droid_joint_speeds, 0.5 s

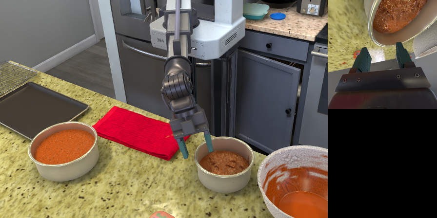R joints -34 146 146 17 -64 -3, 664 466 112, 22 45 -86, -58 77 26, 60. Torso joints 715. Camera 1326 905 817, -63 -52 -58, -59 80 -8

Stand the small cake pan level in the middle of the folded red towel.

[0.00, 0.000, 0.000, 0.00, 0.00, 0.00, 0.36, -0.096]
